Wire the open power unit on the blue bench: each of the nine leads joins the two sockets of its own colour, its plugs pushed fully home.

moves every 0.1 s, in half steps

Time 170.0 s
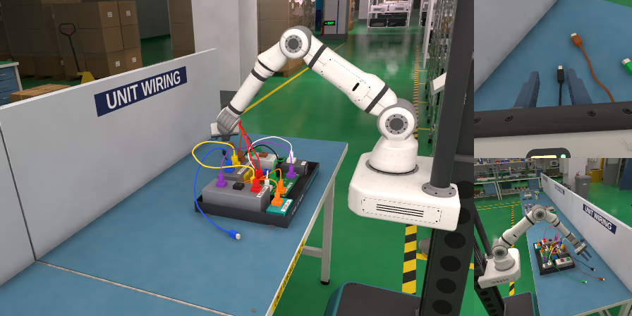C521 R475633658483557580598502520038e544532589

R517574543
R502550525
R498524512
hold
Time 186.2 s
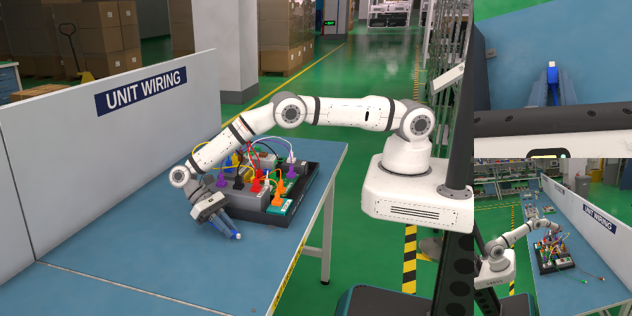C521 R489654499564557449438499421014e532576542

hold
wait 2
R500468500500500504500
R498432501500502511500
R496392502501502523500
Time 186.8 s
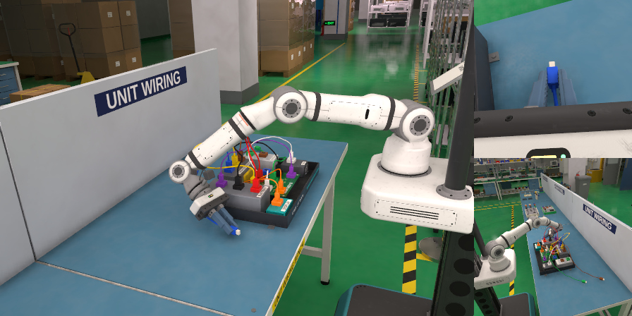C521 R489649499562559448438497422014e533569542

R496380506503502533500
R494370507506502541500
R495370509506502547500
R495368509506502552500
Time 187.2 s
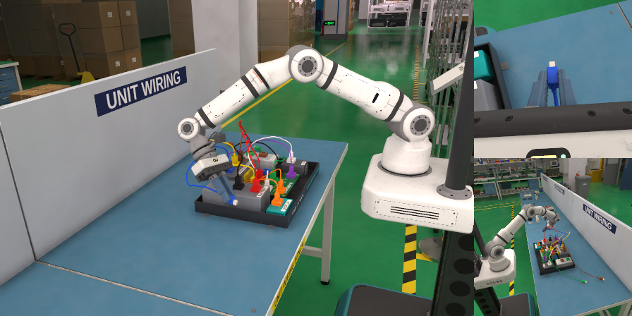C521 R488624500543575449439483423014e545539543

R494368511507500555500
R496368517508500557500
R499372524509500559500
R507380545509504559500
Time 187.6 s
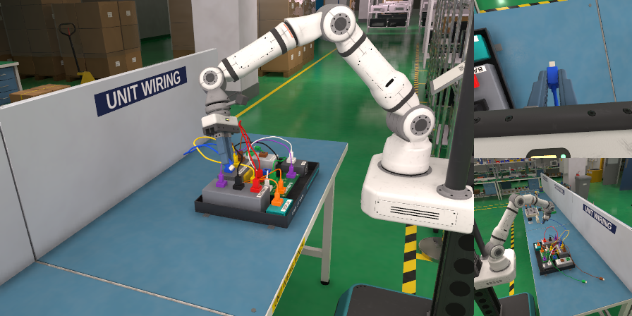C521 R488597504510588454449464421014e567513546

R517394569512506556500
R532420595513510549500
R542446613517514543500
R546474624520516539500
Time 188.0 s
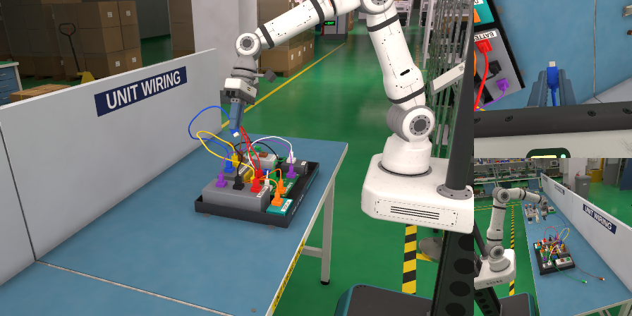C521 R492581518479589460458455421014e595497553

R550488627523516536500
R553498630525516535500
R551498630527516534500
R552498632528516532500
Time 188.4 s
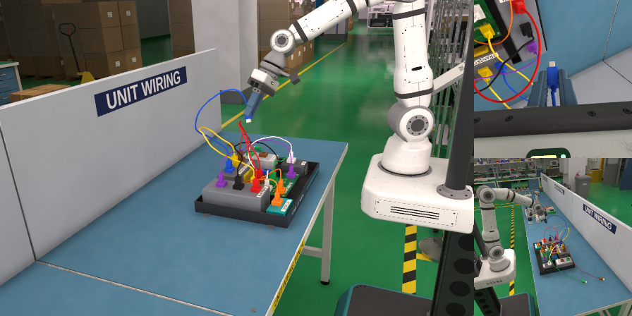C521 R503579547450584481461458418014e618492556

R552500632529518529500
R554510631530518527500
R554524627532518521500
R550552616531516511500
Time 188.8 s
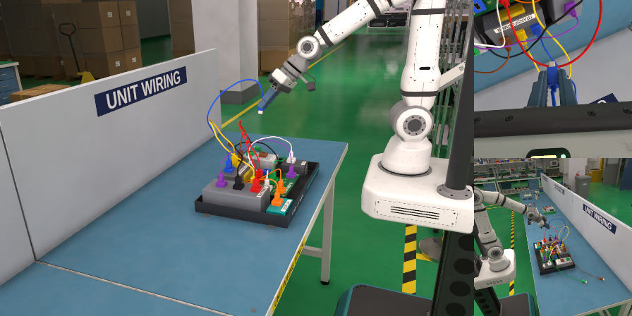C521 R513579570435576501459466415014e633491556

R543582599527512502500
R530612574523504493500
R520630550520498485500
R511640532517492482500
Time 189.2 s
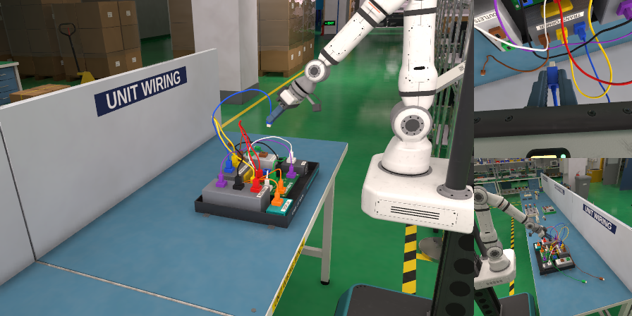C521 R521600588436574519454483413014e622491558

R504640524515490483500
R495636519513488484500
R487626516511490485500
R479604513506494489500
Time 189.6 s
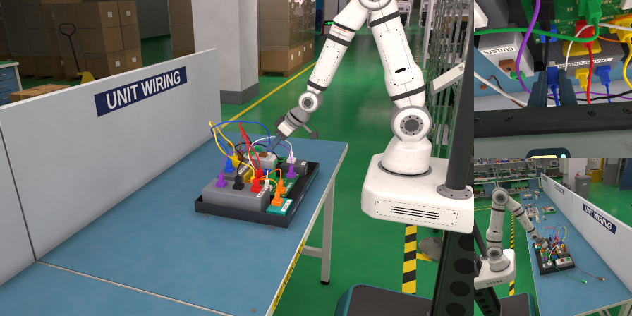C521 R520627592443579522460497408014e594498567

R480576510501496491500
R487542505500498494500
hold
hold
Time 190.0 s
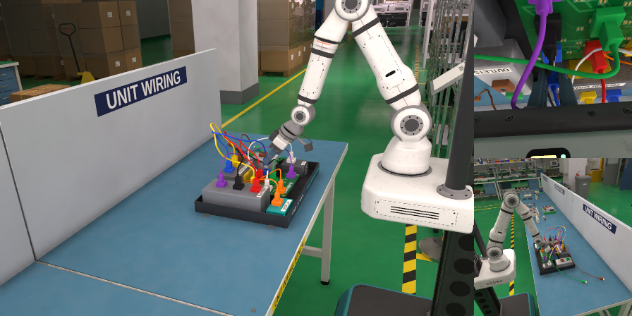C521 R517638594446581522462500408014e583504571

hold
hold
hold
hold
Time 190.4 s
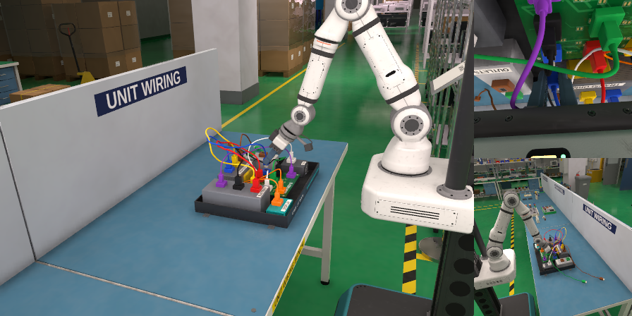C521 R517637594446581522462500408014e583504571

hold
hold
R502508499
R502514499
R502516499
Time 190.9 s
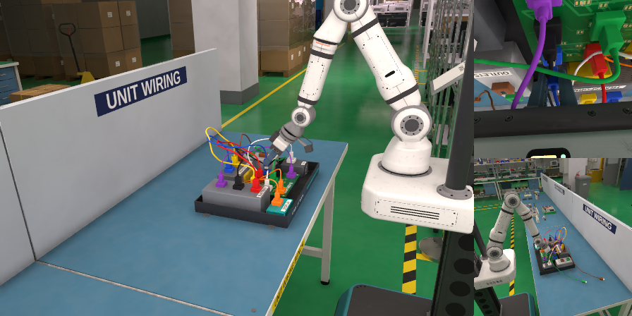C521 R518639594446581522461499408014e581504571

R500514500
R498508501
R496506502
R494504502
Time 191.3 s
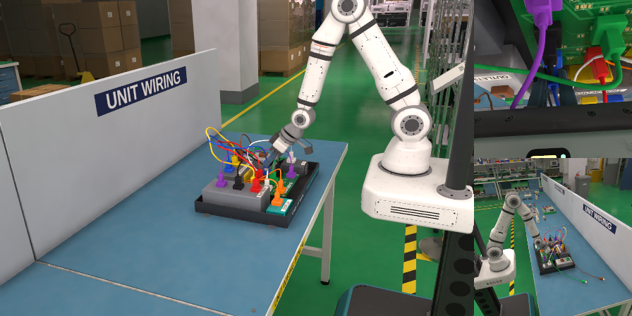C521 R518640594446581522461499408014e580505571

R494504502
hold
R498504501
R500504500
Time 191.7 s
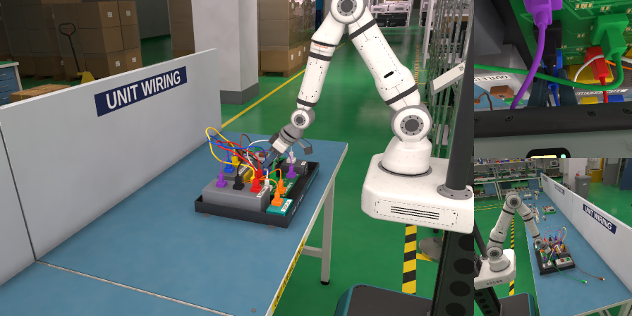C521 R517641594446581522461499408014e579506572

R501506502
R501512502
R500516500
hold
